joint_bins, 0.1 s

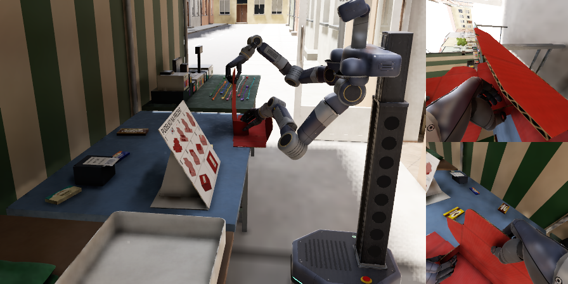R joints 46 84 -48 74 80 -88 9, 586 -245 1059, -5 25 -97, 95 31 3, 0, tips 16 42 123, 17 54 125, 4 52 124, -13 48 121, -28 50 109. L joints 4 44 -68 92 12 -55 -28, 513 -140 845, 76 2 -65, -4 100 -1, 23, tips 16 -24 124, 21 -61 125, 4 -62 126, -12 -61 122, -28 -64 110. Torso joints 491. Base. Camera 318 1761 1398, 18 -93 -31, -98 -18 -1

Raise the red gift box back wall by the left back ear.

128 128 128 128 128 128 128 0 128 128 128 128 128 128 128 128 128 128 128 128 128 128 128 126 123 131 134 117 122 139 201 128 137 127 128 120 129 128 123 128 128 122 128 127 120 127 128 128 128 128
